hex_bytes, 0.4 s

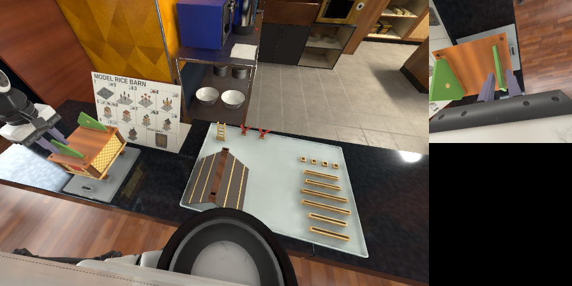R -482 415 313, 1 100 0, -23 0 -97, 24. Base. Head 8 52. Camera 650, 0 79 61, 100 0 0

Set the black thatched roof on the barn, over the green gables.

81E7FD5B48028007E4C80800800800800800
